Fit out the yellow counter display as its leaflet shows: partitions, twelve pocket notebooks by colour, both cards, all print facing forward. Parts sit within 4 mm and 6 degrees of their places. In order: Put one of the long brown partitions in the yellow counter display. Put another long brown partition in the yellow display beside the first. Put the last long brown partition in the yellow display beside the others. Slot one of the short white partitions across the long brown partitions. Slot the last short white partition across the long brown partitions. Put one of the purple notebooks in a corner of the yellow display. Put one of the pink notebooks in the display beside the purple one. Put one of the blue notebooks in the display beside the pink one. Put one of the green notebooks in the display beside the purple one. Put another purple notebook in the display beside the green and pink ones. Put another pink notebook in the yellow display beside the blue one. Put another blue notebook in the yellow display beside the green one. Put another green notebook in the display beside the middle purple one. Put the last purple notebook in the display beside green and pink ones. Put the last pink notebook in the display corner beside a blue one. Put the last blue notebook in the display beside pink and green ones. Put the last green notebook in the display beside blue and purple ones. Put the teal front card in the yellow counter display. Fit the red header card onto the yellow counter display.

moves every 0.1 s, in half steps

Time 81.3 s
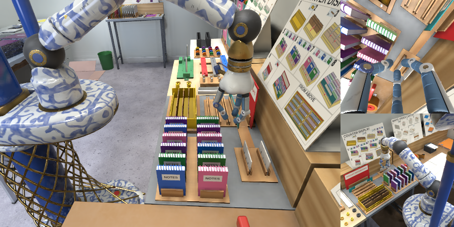C533 R544590379499600500600501492022t500481646i516509646m484509647e475502412

R556528415
R544552434
R526570463
R512574487
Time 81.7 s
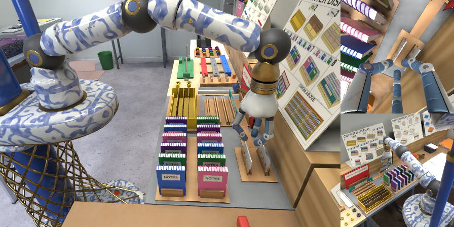C533 R553597365499600500600501492022t500481646i516509646m483509647e481520398

R504560498
R501540502
R501522502
R501510502
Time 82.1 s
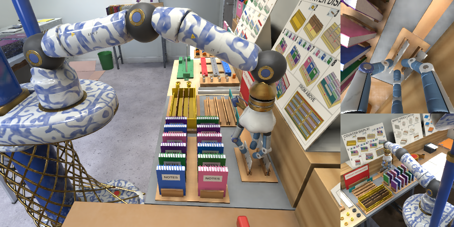C533 R553609364500600500600500492022t500481646i516509646m484509647e482525398

R500506500
hold
hold
hold
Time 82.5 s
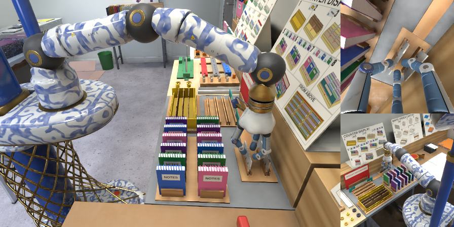C533 R553610364500600500600500492022t500481646i516509646m484509647e483525398

R500504500t500504500i496498500m505497499
R499510498m505497499
R497510499t500504500i496498500m505498500
R498508501t500504500i496498500m504498500
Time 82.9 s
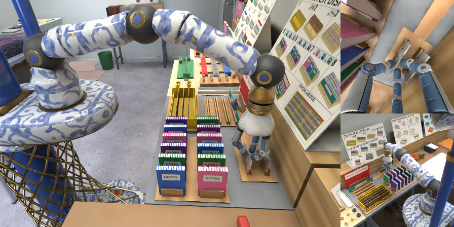C533 R553611364500600500600500492012t500486646i513507647m488507646e483526397

R500506500t500504500i496498500m504498500
R500506500t500504500i496497500m504497500
Rt500504500i496497500m504498500
R500502500t500499500i496497500m499500500
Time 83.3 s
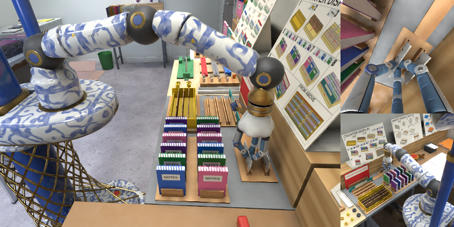C533 R553612364500600500600500492005t500489647i509505647m492505647e483526397

Ri495497500
Rt500505498i494496497m506496497
Rt500516492i484490487m518489488
R500496500t500524486i475485477m528484478
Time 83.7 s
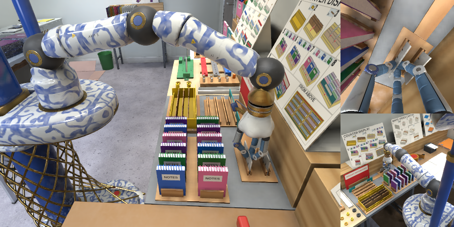C533 R553613364500600500600500492000t500490646i505504646m494504645e483527397

R500474500t500525484i473483474m529483475
R500446500i473484475
R500412500
R500388500
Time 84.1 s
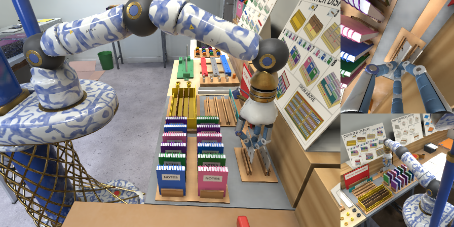C533 R553602364500600500600500492000t500491646i505504645m495504645e481521398

R498386505500498500500
R493400514500494500500
R478432548501478502500e479438543
R462464582501460502500
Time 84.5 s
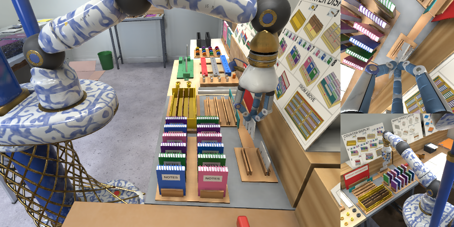C533 R551582368501600500600499499000t500491646i505504645m495504645e478509402

R450488609498448501500
R441496621498440501500t500519487i473486477
R440498624499438503500m527485477
R441500626501438502500t500500502i498500502m501500502
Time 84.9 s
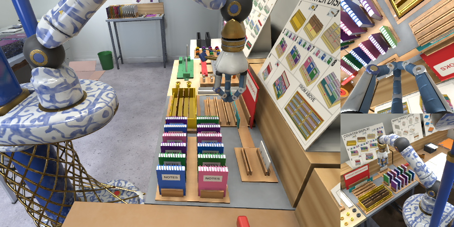C533 R540580392501600499592499538000t500493644i505502645m495502645e467491417

R439500626501438502500
R439500626499440503500t500502501m502499501e449458549
R441500626499440503500t500506497i491495495m508495495e452466546
R445500620501442502500t500505497i492496495m507496496e457472537
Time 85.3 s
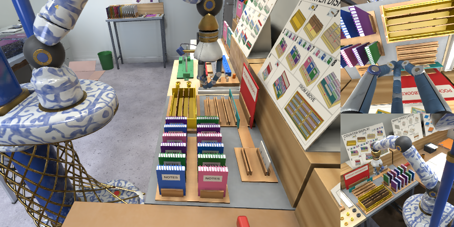C533 R527581422501600499563500578000t500492647i506503648m494503647e456481428

R464498575501462502500i492496496
R485500528t500505498
R501502502501498502500
hold
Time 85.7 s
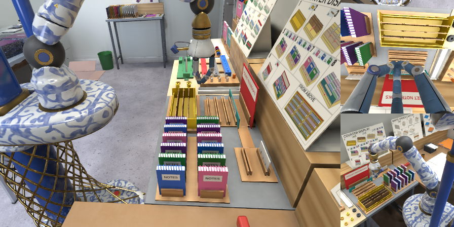C533 R524581428500600499553500585000t500492647i506503648m494503647e452479430

Ri493496496
hold
R511502478500512500500t500502498i496498496m503498497
R525506451500530500500t500496499i503502498m496502499
R540510423500550500500t500490499i510506499m490506499
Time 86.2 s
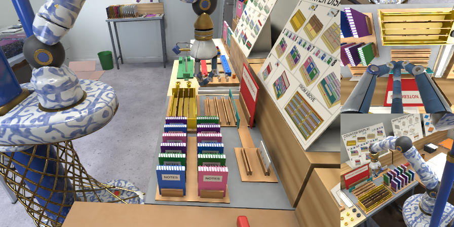C533 R526581424500600499561500579001t500491647i507503647m493504647e455481429

R549512404500562500500t500489500i511507500m489506500
R554512394500566500500
R557512390500568500500i504503500m496503500
R556516393499568498500i501501500
